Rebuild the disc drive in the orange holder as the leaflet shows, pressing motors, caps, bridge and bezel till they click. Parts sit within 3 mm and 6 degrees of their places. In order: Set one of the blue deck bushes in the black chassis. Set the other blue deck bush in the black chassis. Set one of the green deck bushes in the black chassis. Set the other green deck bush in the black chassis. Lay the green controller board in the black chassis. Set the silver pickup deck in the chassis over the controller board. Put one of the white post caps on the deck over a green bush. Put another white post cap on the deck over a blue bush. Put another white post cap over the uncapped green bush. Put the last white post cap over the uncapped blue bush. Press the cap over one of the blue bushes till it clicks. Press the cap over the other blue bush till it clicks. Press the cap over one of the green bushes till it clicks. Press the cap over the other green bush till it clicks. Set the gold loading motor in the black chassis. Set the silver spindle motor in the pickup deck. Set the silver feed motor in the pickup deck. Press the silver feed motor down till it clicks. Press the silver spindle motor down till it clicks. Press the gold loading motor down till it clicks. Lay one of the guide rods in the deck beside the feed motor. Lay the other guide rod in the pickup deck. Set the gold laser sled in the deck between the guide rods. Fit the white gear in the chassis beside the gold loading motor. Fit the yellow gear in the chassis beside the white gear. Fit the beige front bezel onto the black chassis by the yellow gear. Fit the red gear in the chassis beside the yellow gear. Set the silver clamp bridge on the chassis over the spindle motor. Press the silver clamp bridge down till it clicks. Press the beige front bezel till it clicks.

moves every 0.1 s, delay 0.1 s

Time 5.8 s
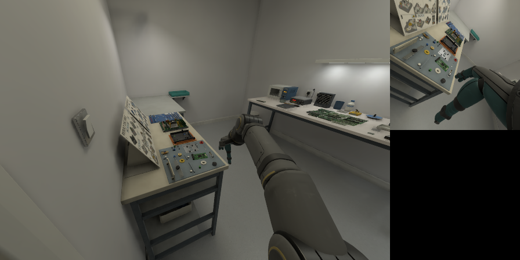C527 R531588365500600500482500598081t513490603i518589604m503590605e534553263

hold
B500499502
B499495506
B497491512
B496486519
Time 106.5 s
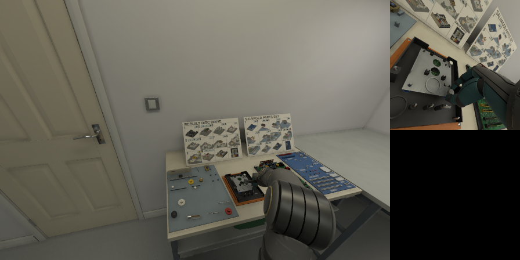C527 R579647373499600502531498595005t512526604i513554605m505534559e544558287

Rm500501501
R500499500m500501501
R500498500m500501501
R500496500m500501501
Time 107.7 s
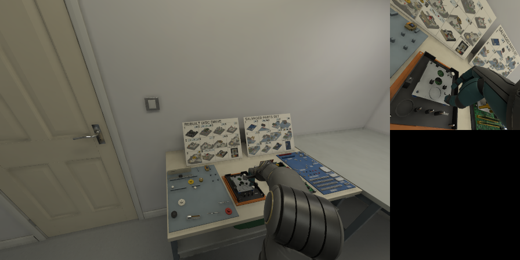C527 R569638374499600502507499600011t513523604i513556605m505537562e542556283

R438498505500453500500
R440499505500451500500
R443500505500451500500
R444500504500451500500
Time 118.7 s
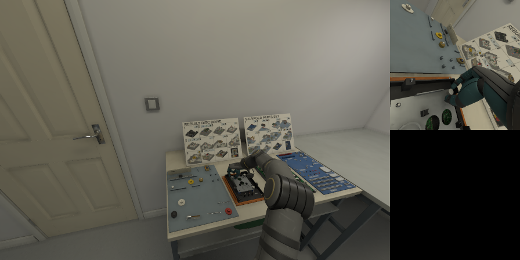C527 R555647390499600501421498562009t512524605i514556605m505534558e558574306

R500499500m500501501
R500498500m500501501
R500494500
R500490501m500501501
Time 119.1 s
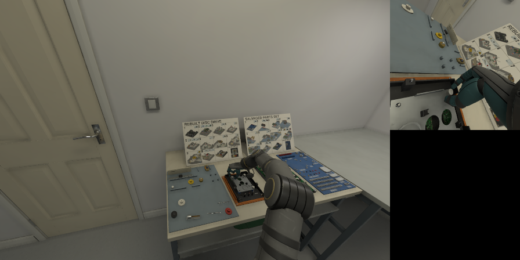C527 R555647390498600501421498562011t512523605i513556605m505535560e557574306

R497488500m500501501
R493490499500499500500m500501501
R481491497500497500500
R467493496500495500500m500500501
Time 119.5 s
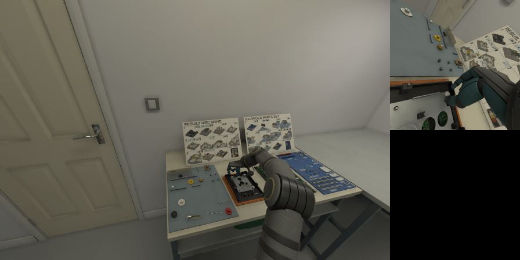C527 R554643390499600501421498561011t512523605i513556605m505536562e556572304

R450495494500491500500
R436497492500486500500
R427499491499483499500
R423500490499481499500
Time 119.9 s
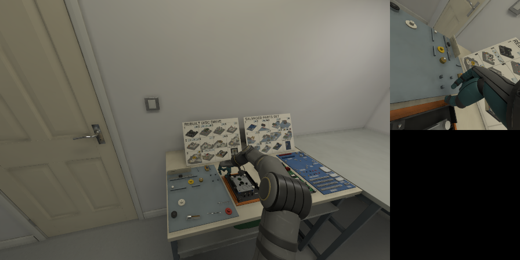C527 R538641388499600501415498553011t512523605i513556605m505536562e551569304

R423500490500479500500
R423499490500478500500
R424499490500479500500
R424500490499480500500
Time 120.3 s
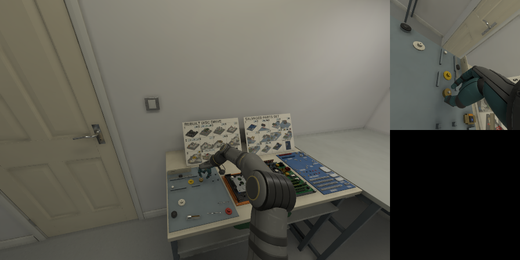C527 R506641384500600500403500526011t512523605i513556605m505536562e542570308

R427500491500482500500
R432500491500485500500
R443501492500488500500
R455503494500492500500
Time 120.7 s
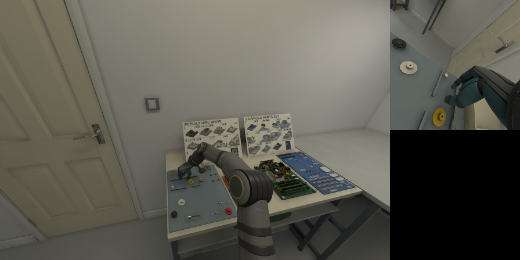C527 R482641382500600500400500506011t512523605i513556605m505536562e535573312

R470505497500495501500
R483504498
R494503499
hold
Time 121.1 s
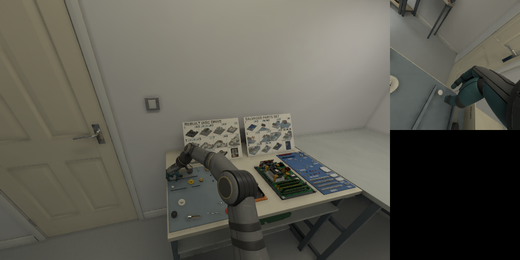C527 R469643380500600500400500498011t512523605i513556605m505536562e529577316

R500500500
hold
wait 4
R502499500
hold
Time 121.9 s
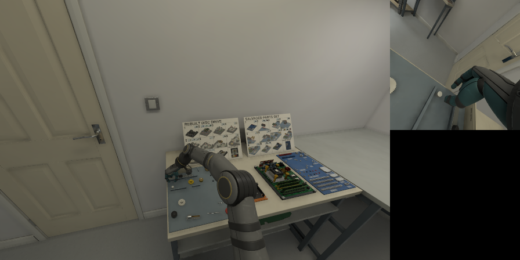C527 R469643380500600500400500498011t512523605i513556605m505536562e529577316

hold
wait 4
R501508498
R501515496
R501519495
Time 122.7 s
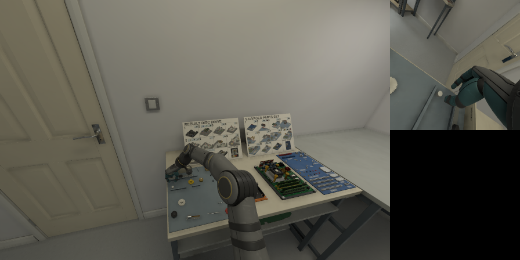C527 R469645379500600500400500498011t512523605i513556605m505536562e529577316

R500518495
R500515497
R500510499
R501505500
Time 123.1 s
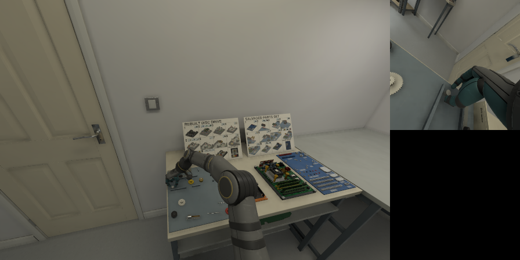C527 R469651378500600500400500498011t512523605i513556605m505536562e530578316

hold
hold
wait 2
Rt500506500i500495500
hold
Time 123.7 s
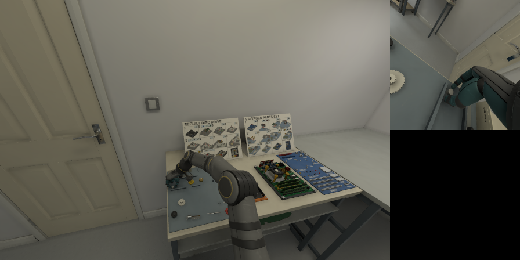C527 R469652378500600500400500498010t512524605i513555606m505536562e530578317

Rt500506500i500494500
Rt500506500i500494500
Rt500501499i500498499
Rt501505498i501495498m500500499
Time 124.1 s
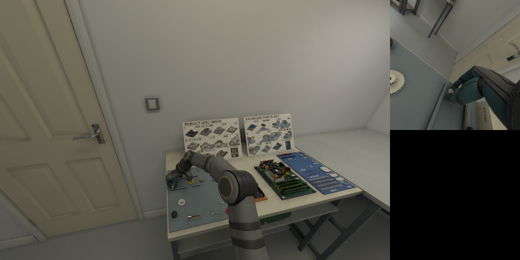C527 R469652378500600500400500498003t512528605i513551606m505536562e530578317

Rt501507497i501493497m500500497
Ri501494498
Rm500500497
Rt500504499i500496499m500500497
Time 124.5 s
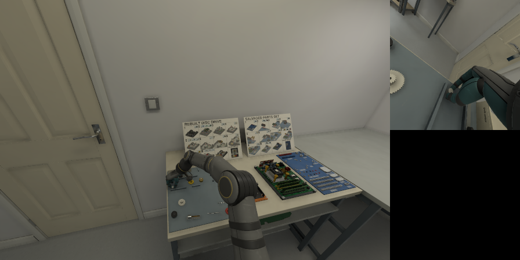C527 R469652378500600500400500498002t513529604i513550605m505537560e530578317

hold
hold
Ri501496499m499498500
Rm499498500
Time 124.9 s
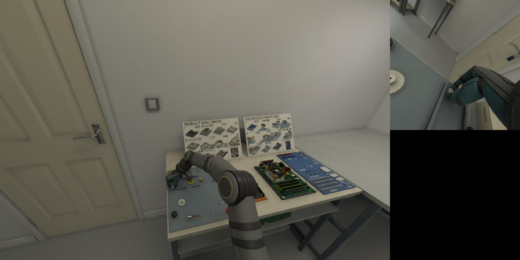C527 R469652378500600500400500498002t512529604i513550605m505536557e530578317

hold
Rm500498499
hold
hold
hold
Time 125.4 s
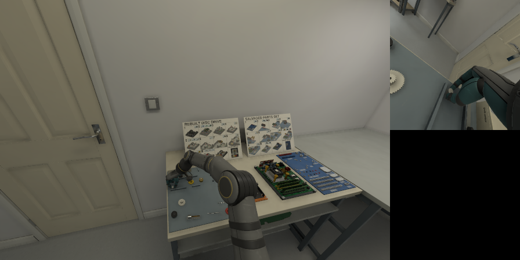C527 R469652378500600500400500498000t512529604i514550605m505533557e530578317

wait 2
R500498500
R500495500
R501490500500501500500
R504485500500503500500
R510476499500507500500
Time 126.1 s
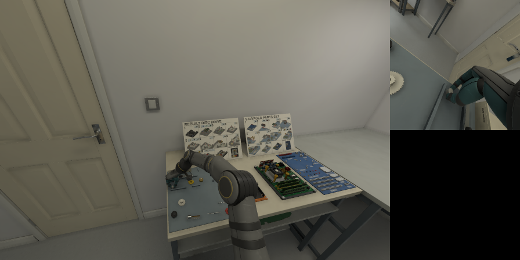C527 R469650378500600500400500498000t512529604i514550605m505533557e530577316

R520467498500512500500
R539465496500520500500
R558470495500528500500
R572482493500534500500
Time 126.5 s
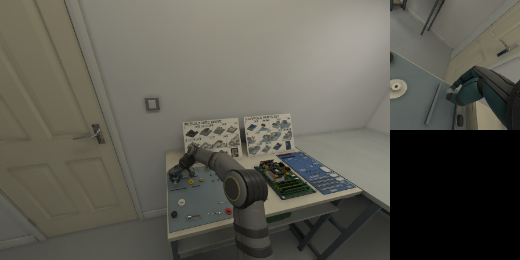C527 R479639377500600500401500517000t512529604i514550605m505533557e535566304

R577492493500538500500
R579498493500540500500
R579500493500542500500
R580500493500542500500
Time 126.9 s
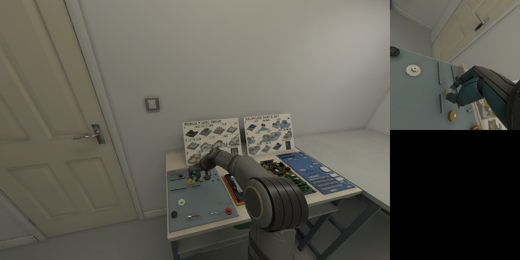C527 R503635375499600501417499556000t512529604i514550605m505533557e538559291

R580500493500542500500
R579500493500540500500
R578501493500537500500
R573503494500532500500
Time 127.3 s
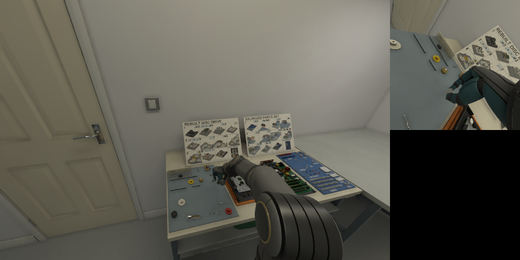C527 R532635372499600502457498590000t512529604i514550605m505533557e537555279

R566507495499526499500
R548515496499518499500
R531522497500512499500
R515521499
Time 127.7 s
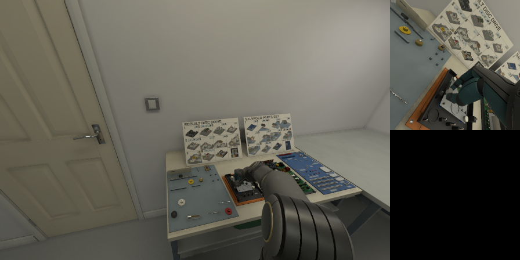C527 R558639369499600501493499600000t512529604i514550605m505533557e539555279

R506514500
hold
R500502500500500500500
hold
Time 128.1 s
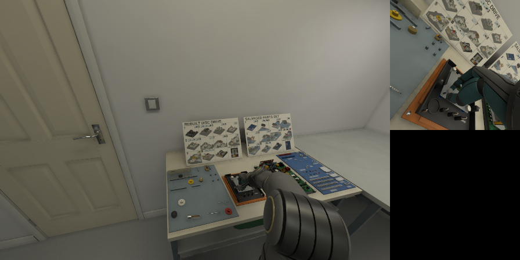C527 R561644369500600502497498600000t512529604i514550605m505533557e540556280

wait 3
R499500501
hold
R499500501
hold
hold
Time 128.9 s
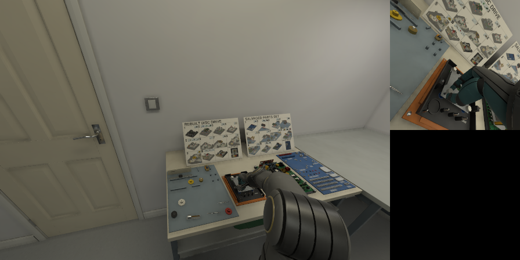C527 R560644369500600502497498600000t512529604i514550605m505533557e540556280

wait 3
R500501501
R500503501
R500505501
R500506500
R500507500
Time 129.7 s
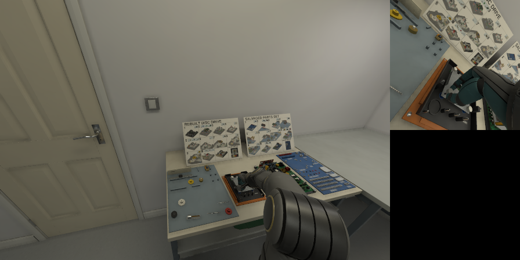C527 R560645369500600502497498600000t512529604i514550605m505533557e541556281

R500506500
hold
R501502501
hold
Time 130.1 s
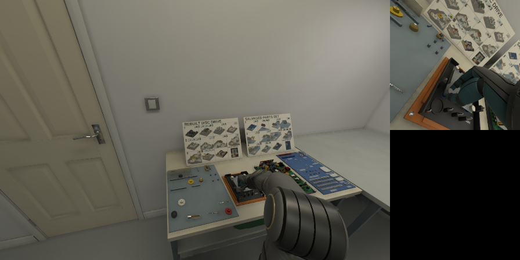C527 R560647369500600502497498600000t512529604i514550605m505533557e541556282

hold
hold
Rt500503499i500498499
Rt500501500i500499500
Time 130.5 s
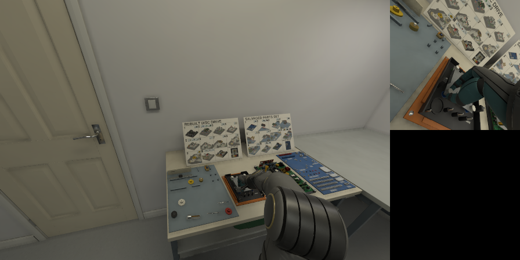C527 R560647369500600502497498600000t512529604i514550605m505533557e542556282

Rt500499500i500501500
R500499500t500498500i500502500
Rt500498500i500503500
Rt500497500i500503500
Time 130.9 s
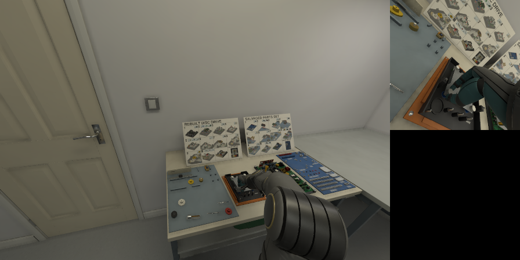C527 R560647369500600502497498600003t512527605i514551605m505533557e542556282

R500500501t500496500i499504500m500501501
Rm500501503
Rt501498500
hold
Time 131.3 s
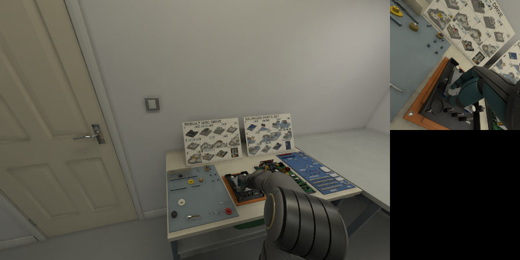C527 R560647369500600502497498600009t512523605i513555605m505534558e541556282

Rm500502503
R500498500
R500495500
R500490500
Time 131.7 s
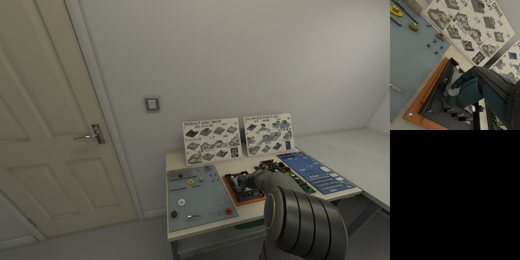C527 R560646369500600502497498600011t513523604i513556605m505536561e541556282

R500485500
R500482500
R500484501
R500490501
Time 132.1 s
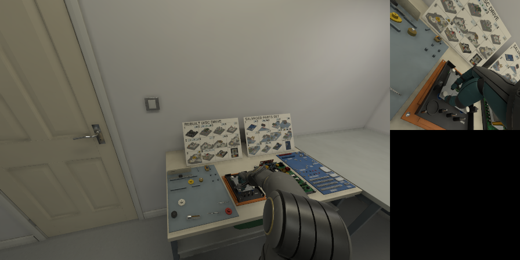C527 R560641369500600502497498600011t513523605i513556605m505536562e539555279

hold
hold
hold
R500505501499500500500t500502500i500497500
R500510501498500500500t500505500i500495500
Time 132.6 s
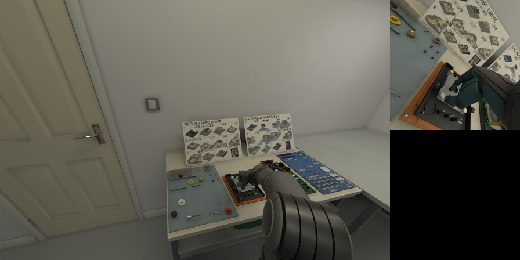C527 R560640369500600502497498600011t513523605i513556605m505536562e539555279

R500511501t500505500i500495500
R500508501t500505500i501494500
Rt500505500i501494500
Rt500505500i501494500
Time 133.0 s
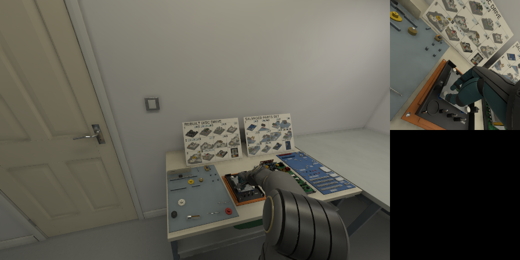C527 R560643369500600500497500600004t513527605i513551606m505536562e540556281

Rt500505500i500494500
Rt500505500i500495499
Rt500505500
R500502500t500503499i501496499
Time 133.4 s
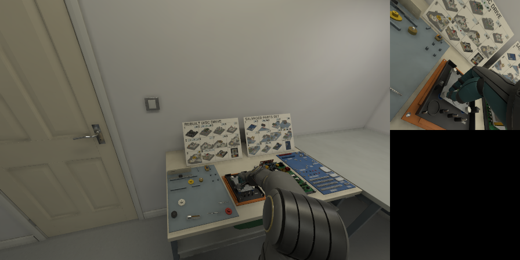C527 R560643369500600500497500600000t513533605i514544605m505536562e540556281

R500508500t500504498i501495498m501501499
R500515500t500504498i501494498m501500498
R500516501m500500497
R500515500t501506498i501494498
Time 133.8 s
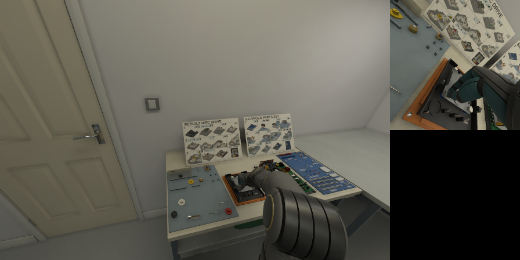C527 R560645369500600501497499600000t513533604i514542605m506536560e541556282

Rt501508498i501493498m500500497
R500515500
Ri501492497m500500498
Rt501508498m500500498
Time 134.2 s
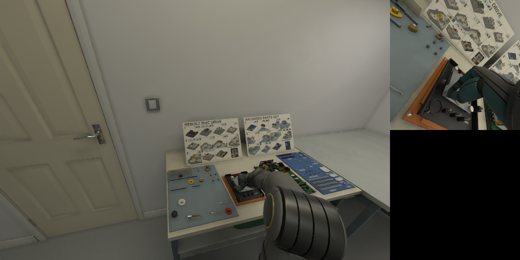C527 R561646370500600501497499600000t513534604i514542605m505536557e542556283

hold
Rm500500498
hold
R500513501
R500505501t501508497m500501498
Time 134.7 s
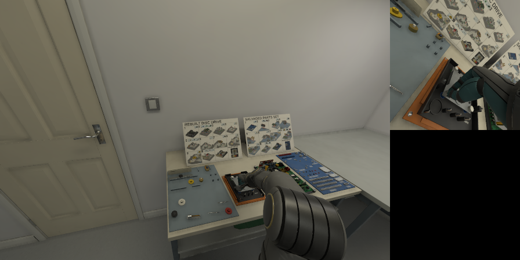C527 R561646370500600501497499600000t513534604i514542605m505536555e542556283

R500496501
R504493502499501500500
R511491503500503500500
R524492505500506500500
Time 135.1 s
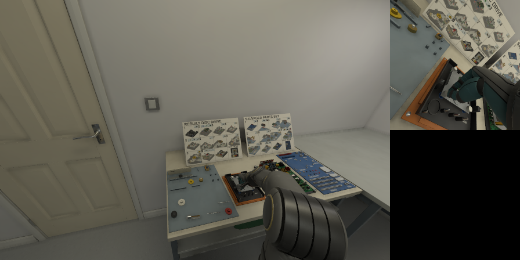C527 R562644369500600500498500600000t512534604i514542605m505537553e541556281

R535495508500510500500
R542498509500511500500
R540501509500511500500
R530505506500508500500
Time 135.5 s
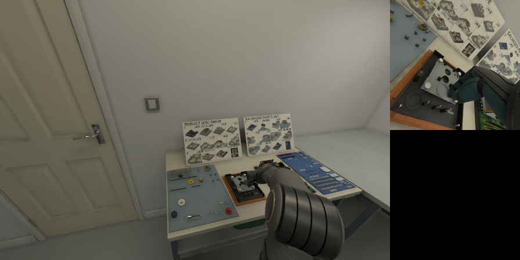C527 R575643372500600500511500599000t512534604i514542605m505537553e544558285

R517508504
R506511502t501504499i501496499m500500501
R501513501t501503499m500500502
R500513500m500500503
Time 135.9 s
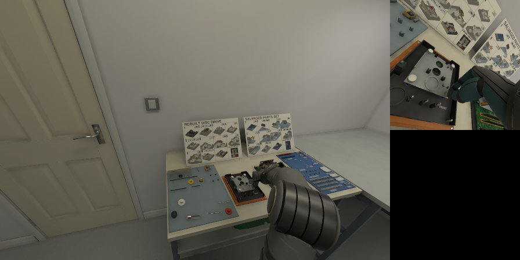C527 R580645373500600500514500599000t513534604i514542605m505537554e547559288

R500514500t501507497i501493497
Rt501508497i501492497m500500499
R500513501499500500500i501491497
R500513500t501509498
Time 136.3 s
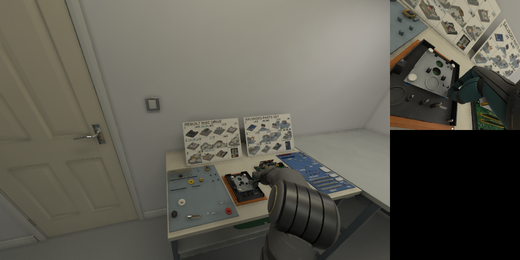C527 R580646374500600501515499599000t512534604i514542605m505537554e547559289

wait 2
Rm500501499
hold
R500512501
R500504501
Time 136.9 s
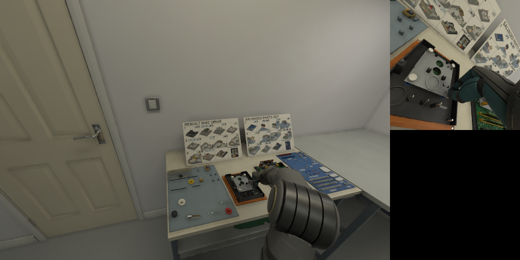C527 R580646374500600501515499599000t512534604i514542605m505538553e547559289

R500496502
R499492506t501507498i501493498
R497491512t501506499i501496499m500499501
R494492525t501508498m500499503
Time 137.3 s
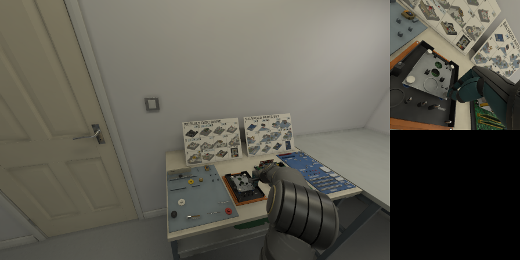C527 R579643375500600500515500599000t512533605i514542605m505538553e546559288

R491495538t501510497i501493497m500499502
R490499546t501508498i501494498m500500502
R490502545t501506498i500496498
R493505533t501503499i500501500m500499504
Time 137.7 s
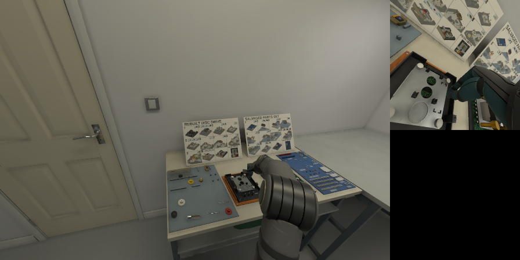C527 R576643390500600499515501599000t512534605i514541605m505537556e546564298

R496508519m500499504
R499512507m500500504
R499513502m500500503
R500513500
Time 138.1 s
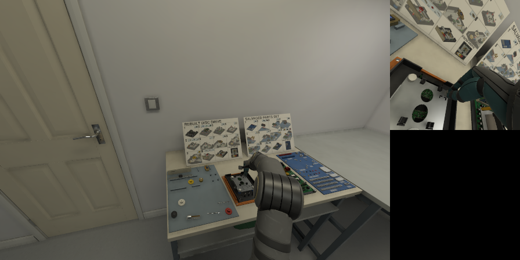C527 R575645395500600500515500599000t512533605i514542605m505537561e547567302

R500515500t502511497i502492497m500500499
R500515500i502491497m500500497
Ri501492497
Rm500500497
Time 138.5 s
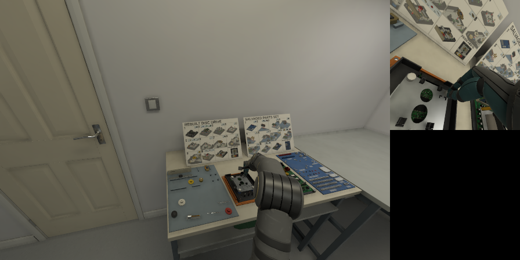C527 R576646396501600501515499599000t512533605i516541605m505536559e547567303

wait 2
Rm500501498
hold
R499513499
R499505499
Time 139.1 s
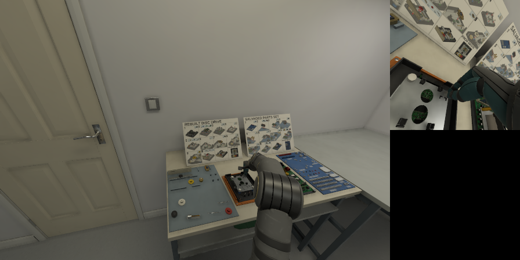C527 R576646396501600501515499599000t511533605i515541605m505537555e547567304

R499496499
R495492499499499500500
R489491498500497500500t502503499i499500500
R477492495500494500500m500499503
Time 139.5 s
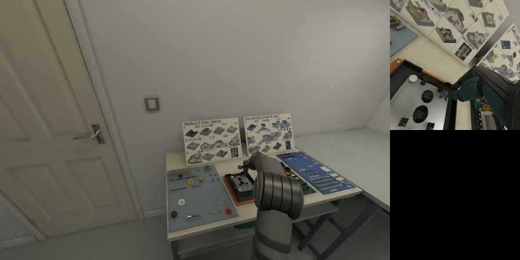C527 R573644394500600500513500599000t511534605i515542605m505538555e546566301

R466495492500491500500t502506498i500497499m500499504
R458498491500489500500t502510497i502492497m500500502
R459501491500489500500t502510497m500500499
R470505494500492501500t502510497i501492497m500500498
